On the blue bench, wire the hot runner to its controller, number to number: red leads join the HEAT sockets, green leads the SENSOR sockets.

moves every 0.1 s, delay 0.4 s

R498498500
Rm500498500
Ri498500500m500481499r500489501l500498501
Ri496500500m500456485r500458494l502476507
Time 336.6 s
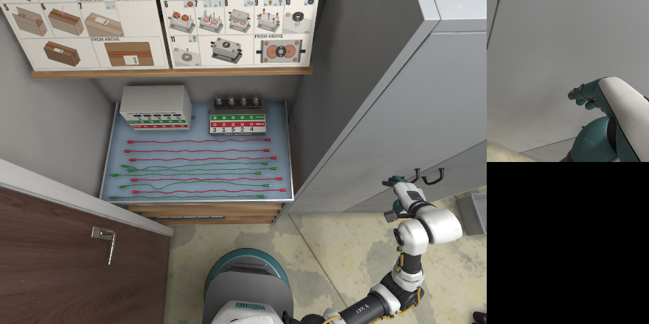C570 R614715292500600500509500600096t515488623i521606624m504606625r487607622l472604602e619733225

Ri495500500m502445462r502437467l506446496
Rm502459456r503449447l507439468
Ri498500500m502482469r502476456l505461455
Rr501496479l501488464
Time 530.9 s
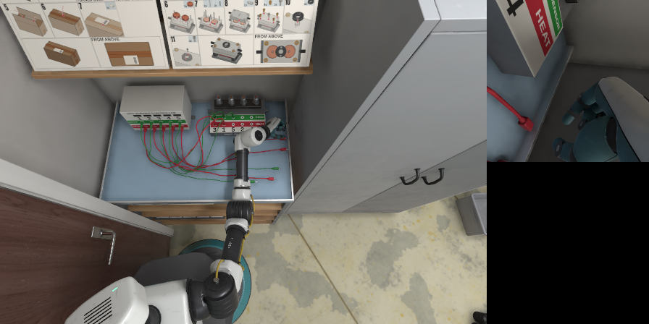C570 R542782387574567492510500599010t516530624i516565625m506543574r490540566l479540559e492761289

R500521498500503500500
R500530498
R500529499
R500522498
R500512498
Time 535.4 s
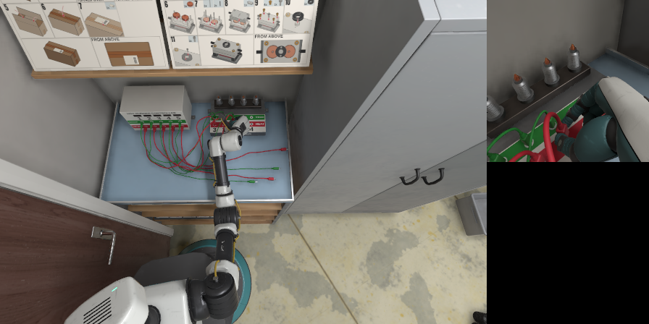C570 R484777400459574552581504559001t516536623i516559624m507545562r490543556l478542551e479769285

R498509499501501503500
R498511499
R499507499
R499506498502500499500
R498506498503500497500t500513496i502487496
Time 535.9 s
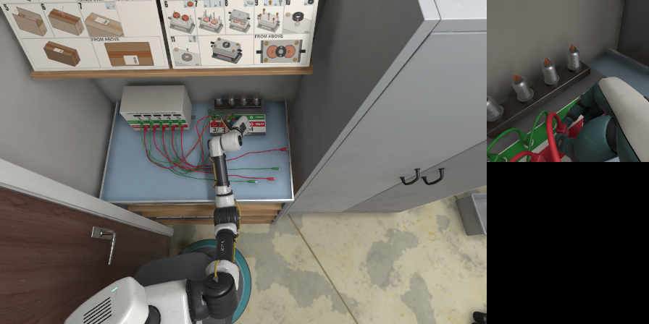C570 R484777401458574553581504558001t516536623i516559624m507545562r490543556l478542551e479769284

R497504498
Rt501516494i503484494
R499502499t502519492i504480491
R499502499t502522491i504477490
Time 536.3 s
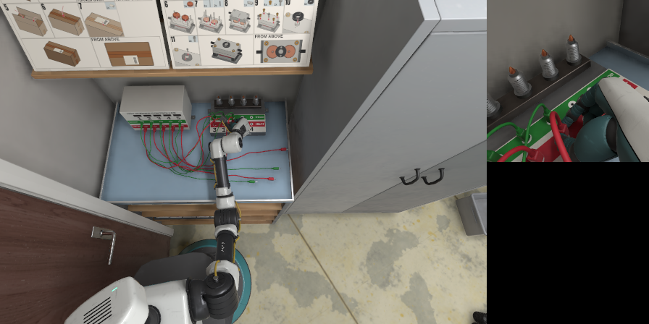C570 R484781401457573554581505558001t516536623i516559624m507545562r490543556l478542551e479771283

Rt503525489i504474488
Rt503528487i503472486
Rt503530485i504470484
hold
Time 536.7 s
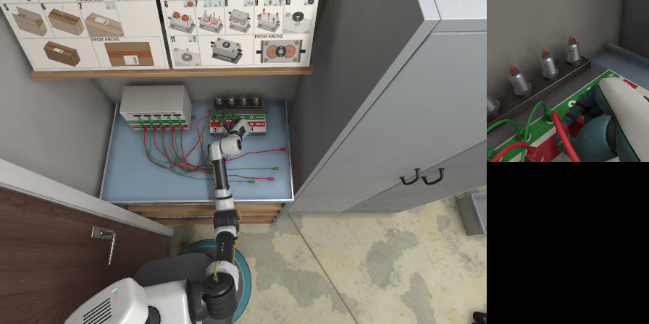C570 R484782400459572555581502558000t516537623i517559625m507545562r490543556l478542551e478771282

hold
R498503498501500498500t503529486
R498505498502500497500
R498508498502500496500
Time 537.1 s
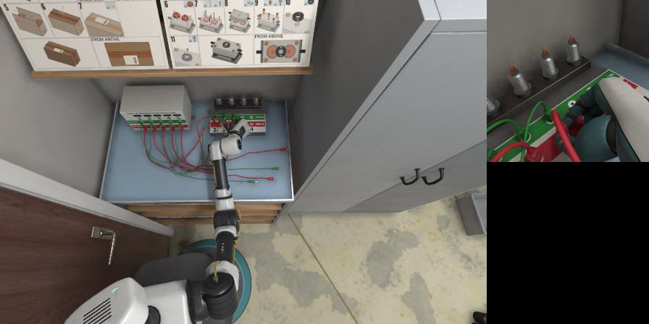C570 R484782401459572555581502558000t516537623i516559625m507545562r490543556l478542551e478771282

R498510498501500497500
R498512499501500498500
R499514499
hold
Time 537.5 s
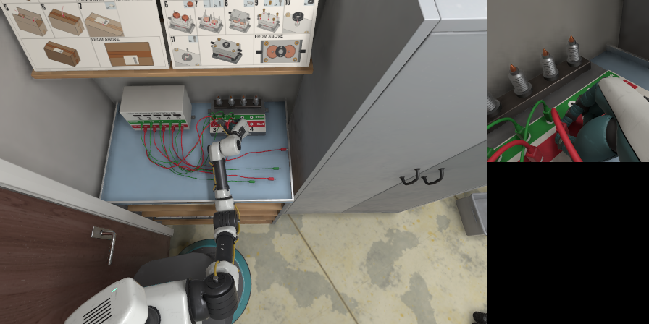C570 R484782400461572557581499558000t516537623i517559625m507545562r490543556l478542551e478772281

hold
hold
R499503499499500500500t500516494i502482493
R500496500500500500500t500502500i500498500
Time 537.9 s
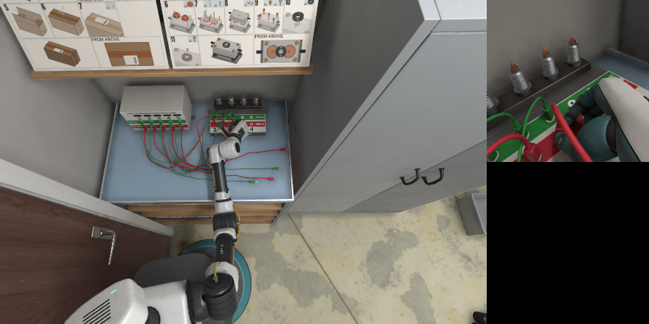C570 R484784400463571559581494558000t517538623i517559625m507545562r490543556l478542551e478773280

R500495500t500498500i500502500
R500494499500500499500t501497500i501504500
R499490497499498494500t500498499
R499485495497496488500i500501500
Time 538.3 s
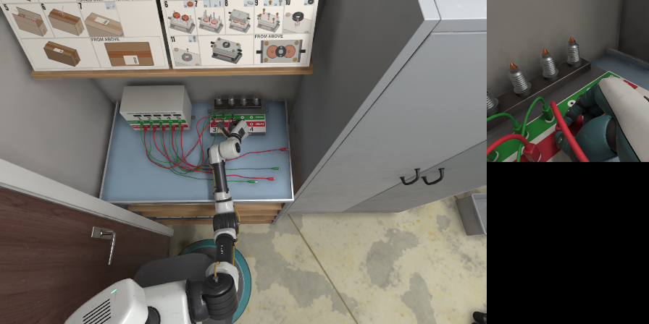C570 R484784400462571559581494558000t517537623i516559625m507545562r490543556l478542551e478774280

R500480488493494481500
R502479480491492476500t499497501i499500500m500499505r500500503l500500503
R505480471489492473500t499496501i499501500m500499506r500499504l500499503
R508485463488492472500t499496501i499502500m500500506r500498507l501498506
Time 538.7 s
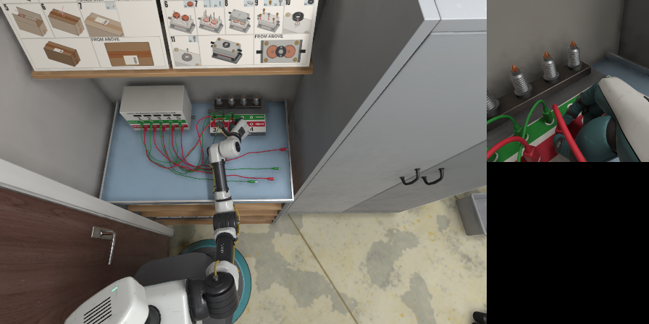C570 R484782400465574558580491560005t517534623i517563625m507545562r490543556l478542551e478773280

R510489456487492473500t499498501m500500503r500499504l500499503
R512493450486492474500t499499501m500500502r500501503l500500503
R514497446485493475500m500500502r500500502l500500502
R514500445484493476500m500500502r500500502
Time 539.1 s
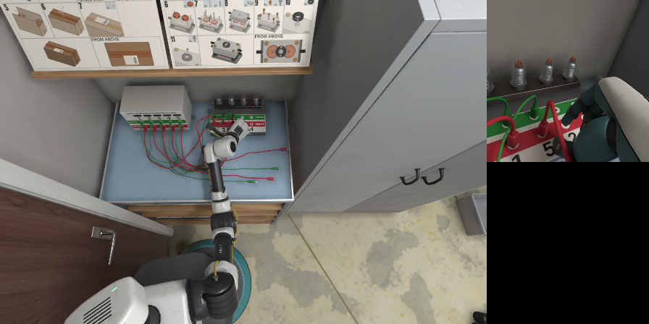C570 R487775391488589544567475569008t516531623i516563625m507544567r490542559l478541554e475773280

R514503445484494477500m500500502
R514505446483494479500m500500502r500500501l501500501
R513508445481495479500m499500502r500499501
R512510446480495479500m499500502l501499501
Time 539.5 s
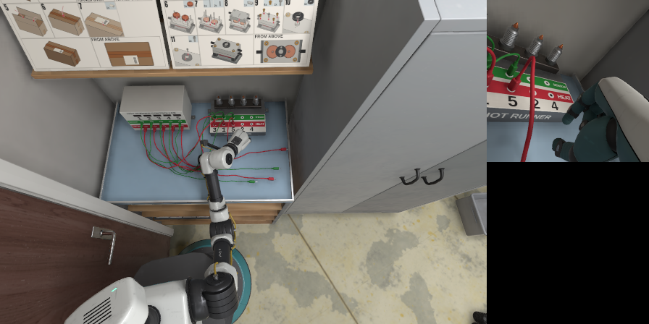C570 R493773370517595526549468581010t515529624i516565625m507544570r490541564l478540558e474779273

R510513451478495479500m500500502r500499501
R507514460478495481500
R504512472481497485500m500500501
R501508485486498490500
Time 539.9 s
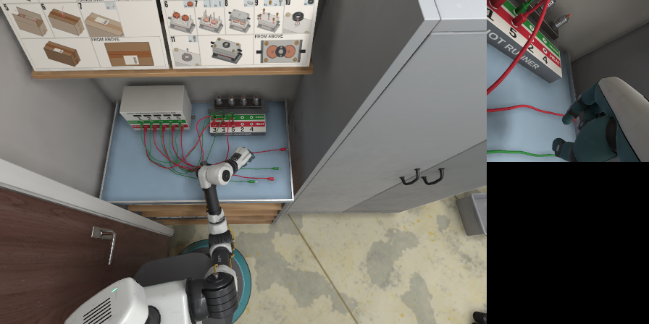C570 R500776348544590506533477592010t515529625i516565625m506544572r490541565l479540559e472786262

R500504494
R499501498497500498500
hold
hold
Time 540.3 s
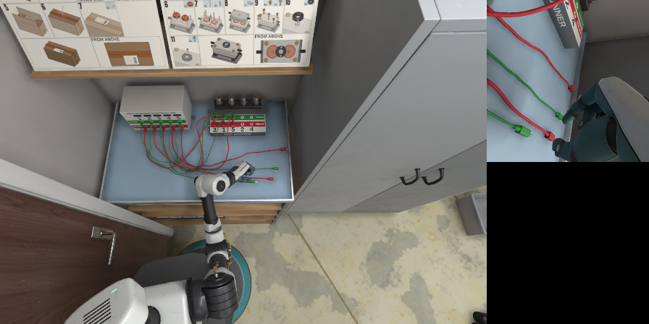C570 R503781333564576487525496597010t515529625i516565625m506543574r490540566l479539560e468790253

hold
R499498499
R499504498
R499515497501501500500
R499525497
R499531497
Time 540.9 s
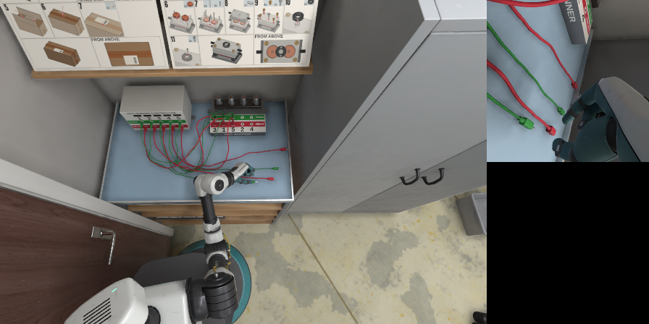C570 R504782332566573483524500597010t515529625i516565625m506543574r490540566l479539560e467790253

R499527497
R499518498
R500508499
hold
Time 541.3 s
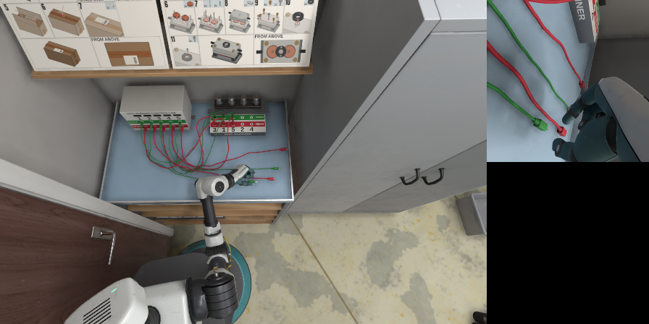C570 R503789331566573483525500597010t515529625i516565625m506543574r490540566l479539560e468791250

hold
Ri499500500
R499500499t501505500i500496500
hold
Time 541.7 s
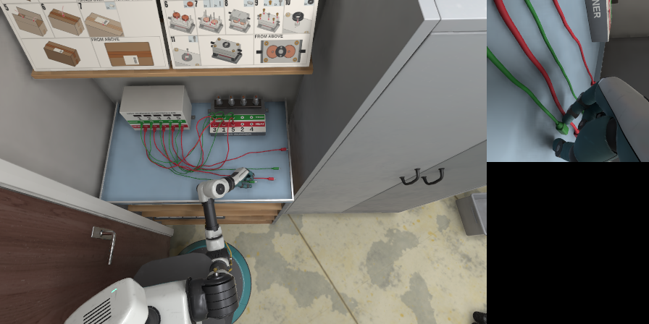C570 R504796331566573483525499597010t515529624i516565625m506543574r490540566l479539560e469793245

R499500499t501506500
Rt501505500i501495500
R499495500500501501500t501505500i501495500
R499486501501501502500t501505500i501494500
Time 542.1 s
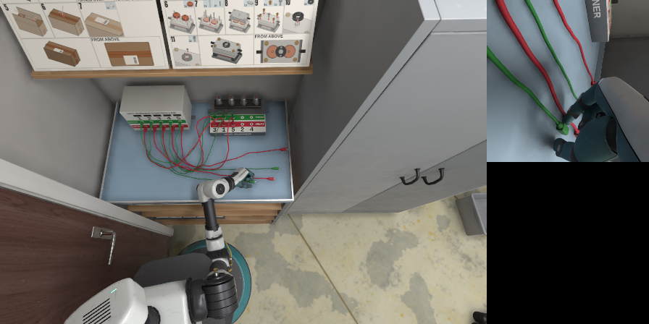C570 R504796331566573483525499597008t514531625i515564625m506543574r490540566l479539560e469793245

R499473508504503506500t500501499i500498499
R499461519508505513500t501514495i502487495m500500499r500500499l500500499
R498456531512508519500t503526488i505475488m500500497r500500497l500500497
R498459540514510522500t504534483i506468483l501500497
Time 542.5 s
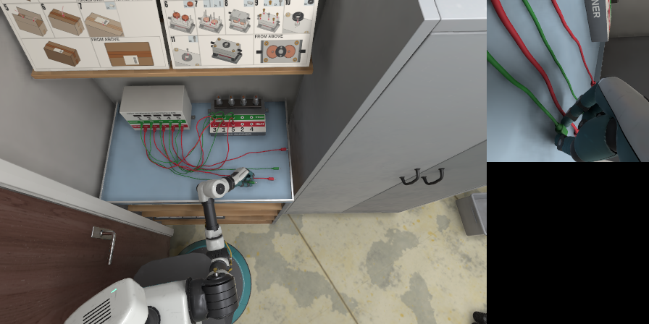C570 R503795331565574483526500597001t515536625i516560626m506543574r490540566l479539560e469792245

R497466547515511524500m500500497r500500497
R497471550516510524500m500500497r500500497l501501497
R497476551516510524500m500500497
R496481551516511524500t505531484i506468483m500500497r500500497l500500498
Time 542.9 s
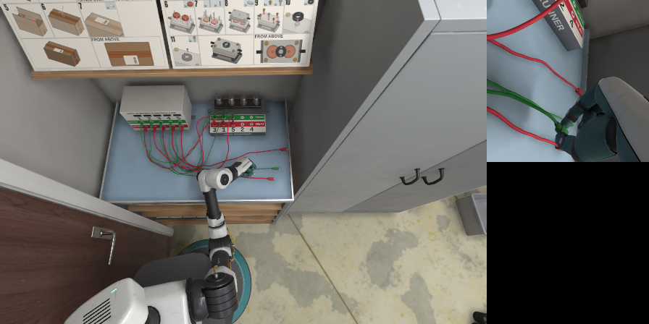C570 R503781341548587489534493594000t515538624i516558625m506544572r490540564l479539558e472788258

R496484553516511525500m500500497r500501497l500500498
R496489553516511525500
R497493552517511525500t506531484m500500497r500501498l500501498
R496497551517511525500
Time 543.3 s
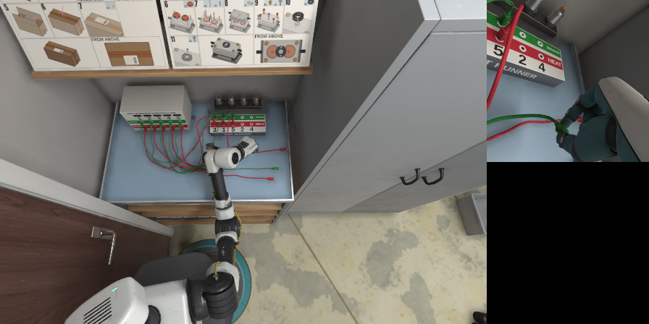C570 R501771362516599504551489585000t514539624i517558625m506544569r490540561l479540555e479777276

R496501550517510524500m500500497r500501498
R495506548517511524500
R496512542516511523500m500501498r500501499l500501499
R497518534515510522500
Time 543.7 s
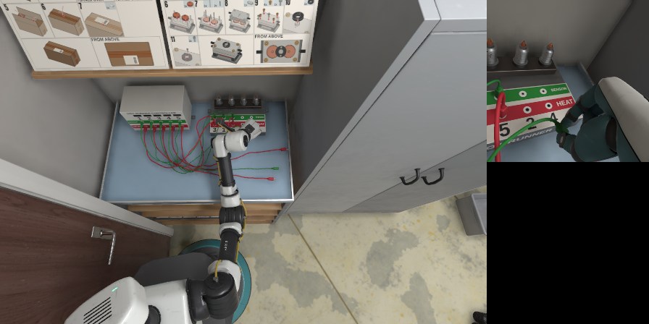C570 R498768385483595525567492574000t514539624i516558625m506544565r490541558l479540552e484768285

R498520523512507516500r499502499l500501499
R498517511507504509500
R498510502
hold
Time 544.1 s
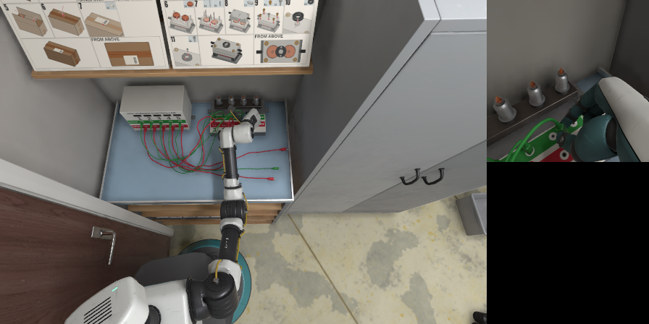C570 R496770405460578548578502562000t514539624i516558625m506545563r490542556l478541551e486762290

hold
hold
R498502498505500503500
R498505497509501506500
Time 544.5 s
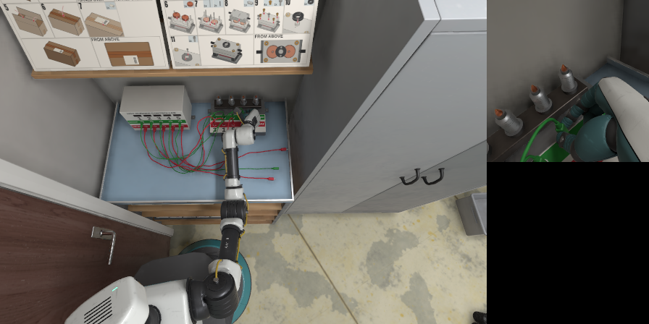C570 R496776410453568557581507558000t514539624i516558625m506545563r490543556l478542551e486762290

R499507496508501505500
R499504498
R498504499
R498505499
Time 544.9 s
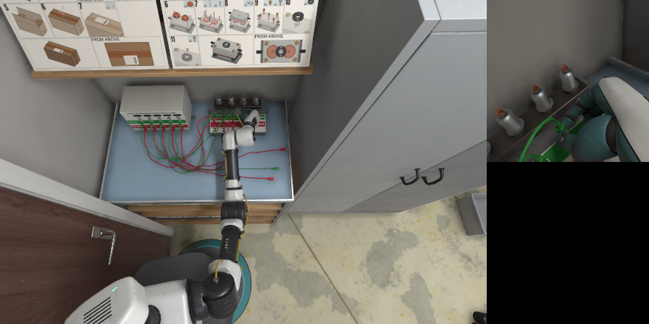C570 R495777410452565559581506559000t514539624i516558625m506545563r490543556l478542551e486763289

R499505498
R500505498
hold
hold
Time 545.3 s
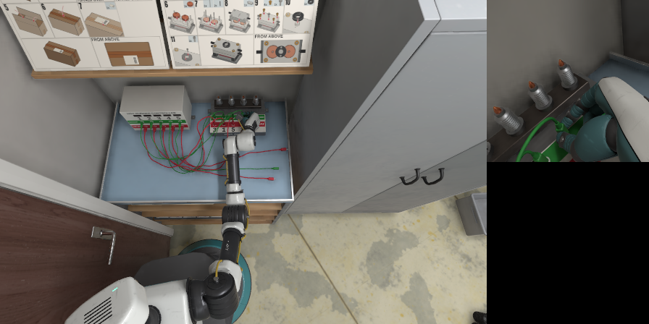C570 R495780410450560563581506558000t514539623i516558625m506545563r490543556l478542551e487767286

hold
R499500499
R498502499501500499500
R498504499501500498500
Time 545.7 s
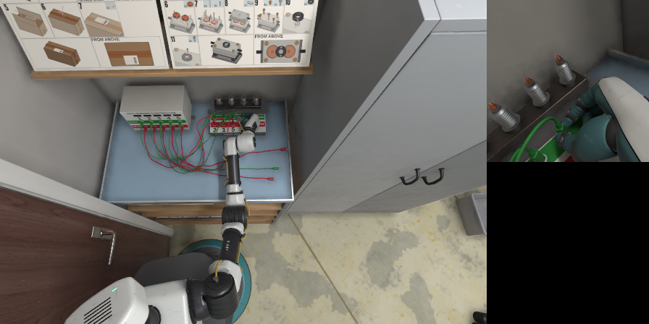C570 R495782409450560563581506558000t515539624i516558625m506545563r490543556l478542551e487767285

R498504499501500498500
R499505498501500498500
R499507498501500498500
R498509499
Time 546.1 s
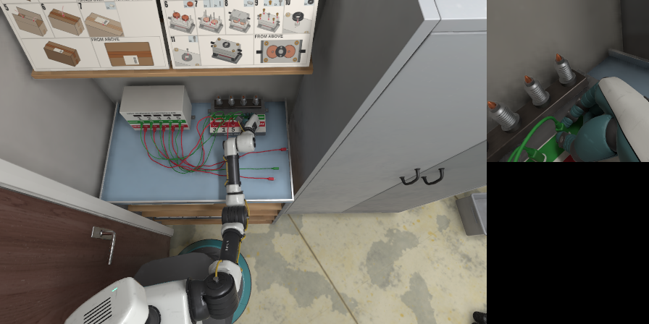C570 R495783409451560563581504558000t515539624i516558625m506545563r490543556l478542551e487767285

R498511499500500499500
R498510498
R498512498
hold
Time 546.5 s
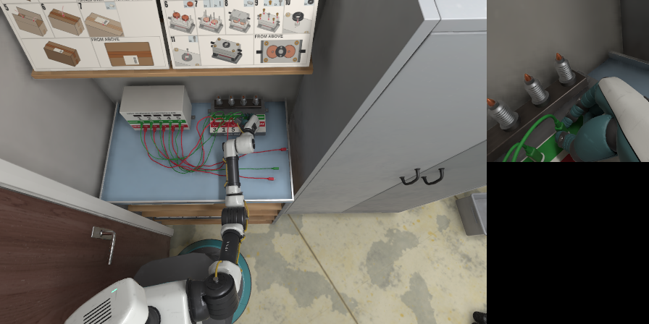C570 R495784409453560565581501559000t516539624i516558625m506545563r490543556l478542551e486768285

hold
R498504500499500500500t502523489i504475488
R499497500500500500500t500508497i501491497
R499495500501500500500t500499500i499501500
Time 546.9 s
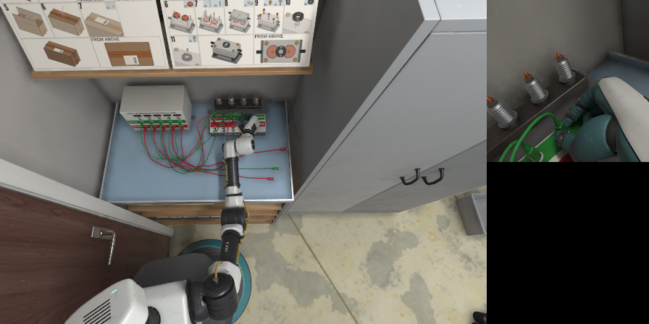C570 R495784410453559566581499559000t517539623i516559625m506545563r490543555l478542550e486768284

R499494500501500499500t500497500i499503500
R499491498499499495500t501496500i500505500
R500487496496497488500t500493500i499507500m500499505r500498504l501499504
R504485490493495481500t499493500i499503500m500499504l500499503
R507485484491493475500t498496500m500499508r500498507l501498505
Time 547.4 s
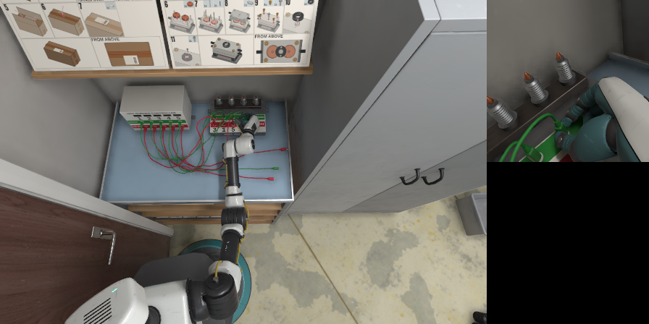C570 R495784410453559565581499559000t516537624i516559625m506545562r490543556l478542551e486769284

R511486476490493472500m500500505r500499504l500499502
R514488469488493471500r500500504
R517492461487493472500t500500501m500500502r500500502l500500502
R519494456487493473500m500500502r500500502
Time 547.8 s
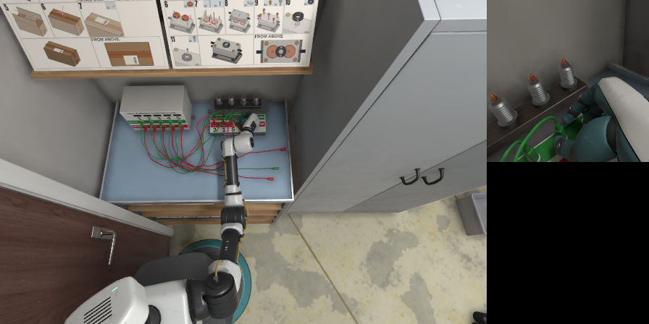C570 R496781408461569561578490562009t516531624i515566625m506544566r490542559l478541553e486768285

R520496452486493473500m500500502r500500502
R520497450486494474500m500500502l501500502
R521499447485494475500m500500502r500499501
R520501446485495476500
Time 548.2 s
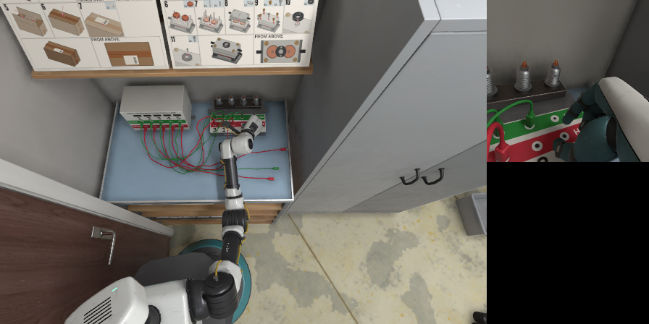C570 R503778396487588545564473572010t515529624i515565625m506544571r490541564l478540556e488771281

R520502446484495477500l500500501
R518503447483496478500
R517504447481496477500
R515505449480496477500
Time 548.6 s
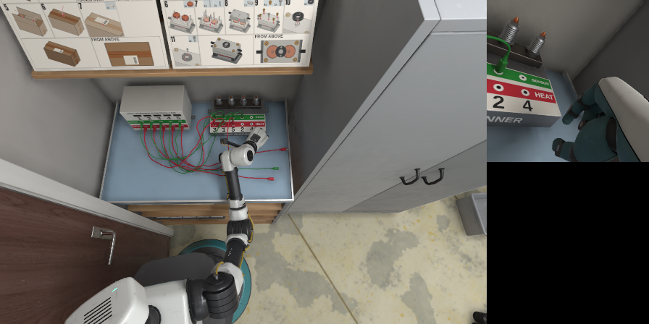C570 R512777376517595527546468583010t515529625i515565625m507543573r490541566l479539558e492779272

R511507454479496477500
R506507461479497479500
R501506473482498484500
R498503485487499489500
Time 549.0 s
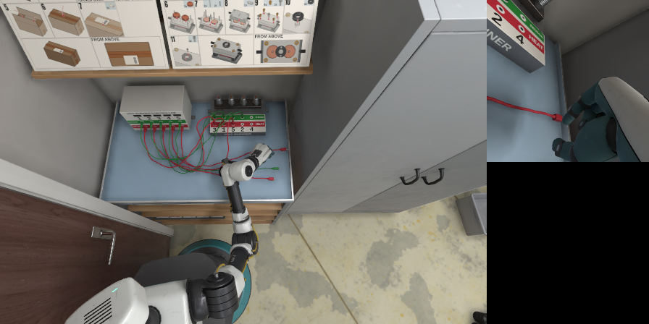C570 R521779353546589508531476592010t515529625i515565625m507543574r490540566l478539559e497785261

R498501494493500494500
hold
hold
hold
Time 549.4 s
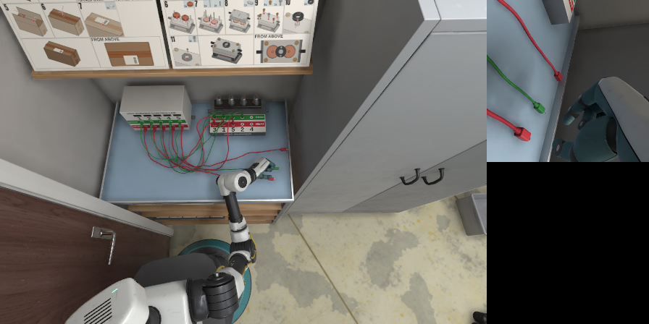C570 R525781337569572488522495597010t515529625i515565625m507543574r490540566l478539559e494789254

hold
R500509499500501500500
R500521499
R501530499499501500500
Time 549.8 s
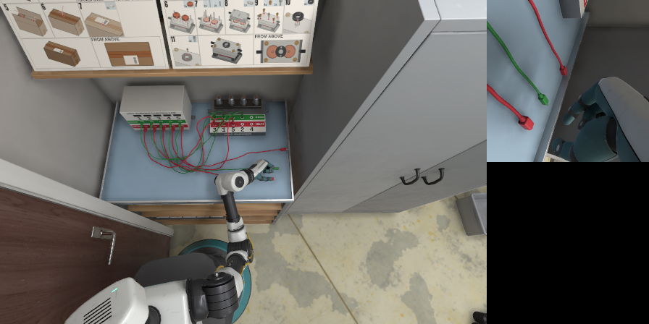C570 R525782335572567484522500597010t515529625i515565625m507543574r490540566l478539559e492789254

R500530499
R500523499
R499513499
R499504499
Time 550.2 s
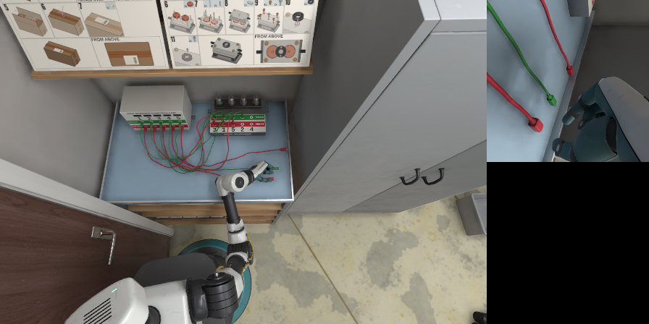C570 R526787335572567483523500597010t515529625i515565625m507543574r490540566l478539559e492790252

hold
hold
Rt500506500i500495500
R499500499
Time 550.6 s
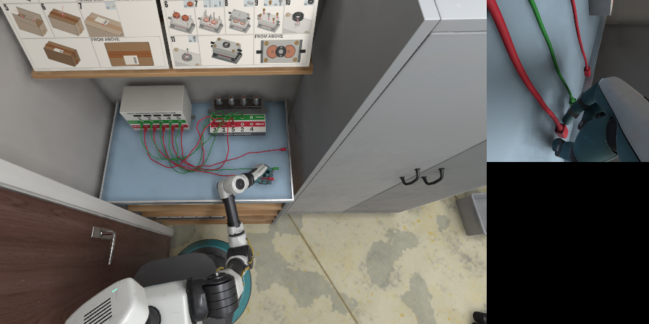C570 R526796335572567482524501597010t515529625i515565625m507543574r490540566l478539559e492791248

Rt501506500i501495500
Rt501506500i501493500
Rt500506500
R500501499t500502499i501495499
R500501499t502513495i503484494m500500499r500501499l501500499
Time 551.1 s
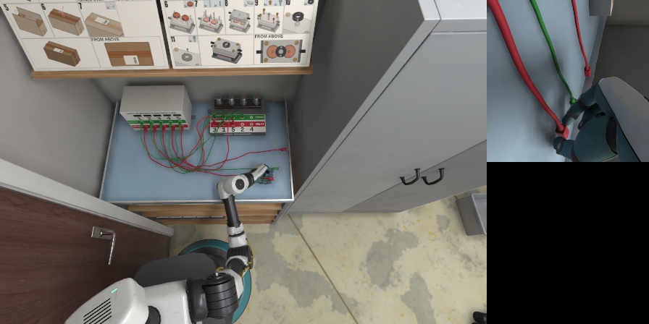C570 R526796335572567482524500597005t515533625i515563626m507543574r490540566l478539559e491791248

Rt503526488i505472487m500500497r500500497l501500497
Rt505534482i508465481
Rt504533483i507465481m500500497r500500497
R499499499500501501500m500500497r500500497l501500498
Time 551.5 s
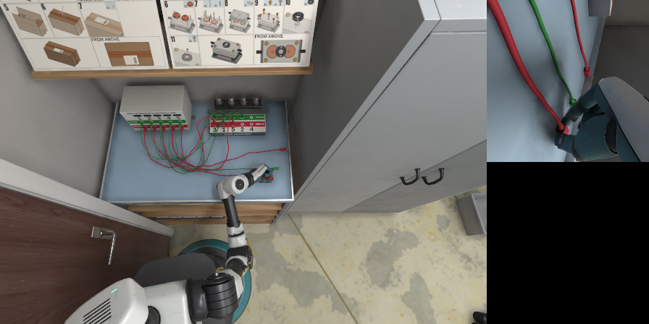C570 R526796335572567483523500597001t515536625i515561627m507543574r490540566l478539559e491791248

R499494500503501504500m500500497l501501498
R499487504507502508500m500500497r500500497l500501498
R497478514513504513500t504529486i507467484m500500497l500500498
R493471524517506518500t503521491i505475489m500500497r500501497l500500498
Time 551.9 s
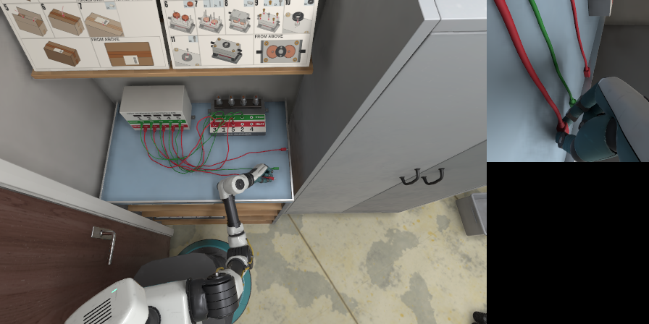C570 R526796335572567483523500597000t515539624i515560626m507544571r490540563l479539557e492791248

R487471533518506520500t502514495i503482493m500500497l500501498
R483473540517507521500m500500497r500501498l500501498
R480477544516507521500m500500497r500501498
R479480546515507520500m500501498l500501499
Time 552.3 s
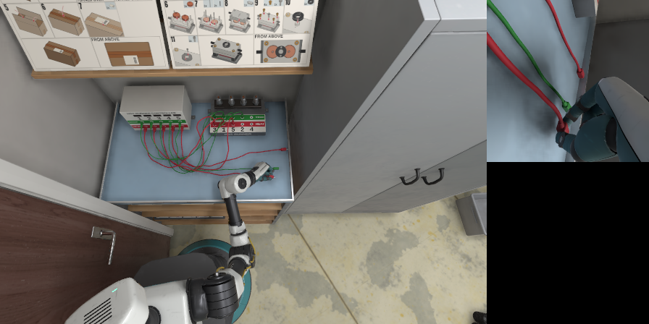C570 R525792338564576487527493596000t515539624i515560626m507544567r490540560l479540554e494790250

R478483546514506519500t502520493i504479492r500501499
R478485546514507519500t503523491i505476490r499502499
R477487545513507520500t503527488i505473487
R477488546513507521500t504529486i506470485
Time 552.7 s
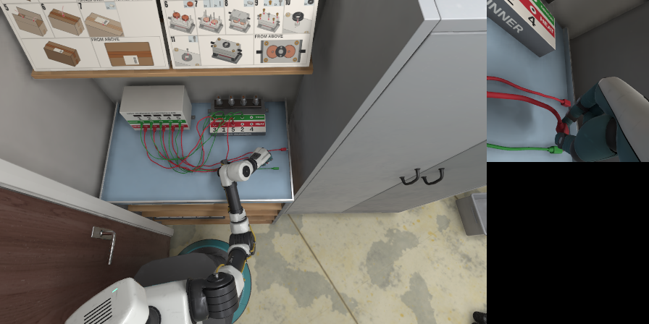C570 R519783354539592502540481590000t515537624i516560626m507544564r490541557l478541552e493784264

R478490545513508522500t504532484i507467483
R479492543513509523500t505533483i507466482
R481495538513509524500
R484498532513509525500
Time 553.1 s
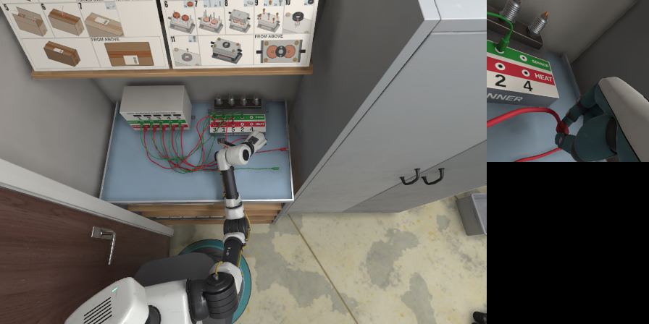C570 R509778374514597518554478581000t515538624i515560626m507545563r490543556l478542551e487776276

R489502522512509525500
R493504514511509524500
R497504505508507520500
R499503500506505514500t504526488i506472487
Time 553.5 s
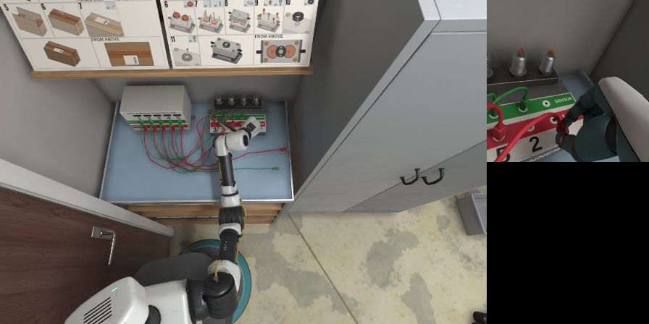C570 R500775393486593535570484570000t515538624i516559626m507545563r490543556l478542551e484768285

R500501498t503518493i504479492m500501499r500501499l500500499
R500499498501501502500t502515495i503483494
hold
Rt503516494i501482493m500499500
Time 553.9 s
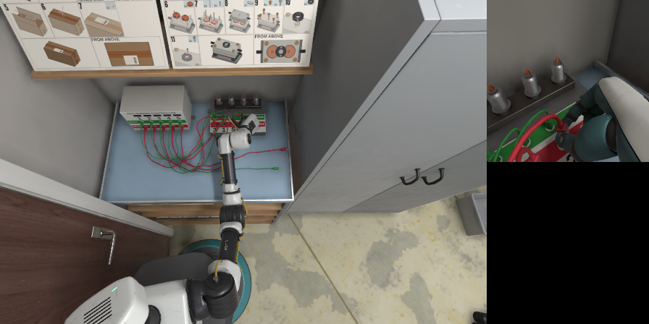C570 R496776401463578550580500560000t515538624i516559626m507545563r490543556l478542551e485767286

hold
hold
hold
hold
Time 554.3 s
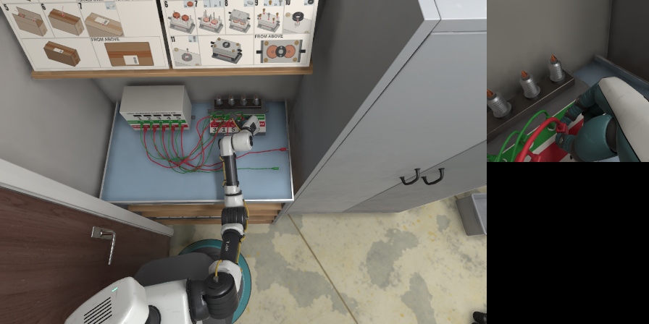C570 R496777401459574553581503558001t514537624i517560626m507546562r490544555l478542550e486768284

R498502499499500504500
R498506499497500508500
R499507498
R499504498
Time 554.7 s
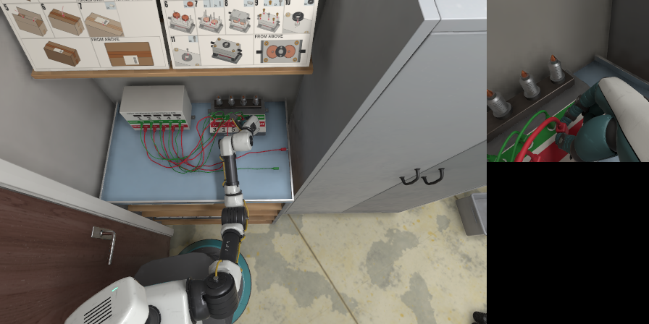C570 R496777401459574553581503558000t515537624i517560626m507545562r490544555l478542550e486768285

R498504498
R498504499t504516494i501482493m500500501r500500501l501500501
R498507498501500499500
R498507498502500497500
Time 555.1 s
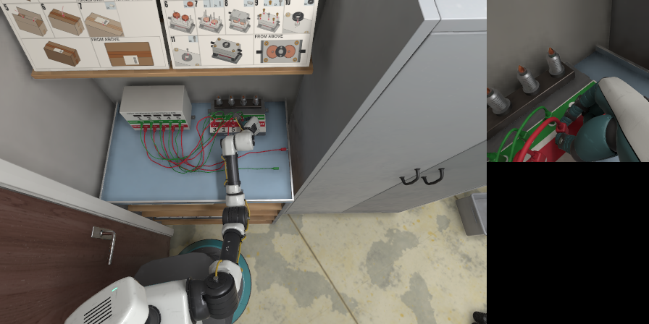C570 R495779401454573551581510558000t515537624i517560626m507545562r490544555l478542550e488768285

R498505498502499497500
Rt503520492i504480492
Rt502523490i504477490
R499503499t503526489i505473488
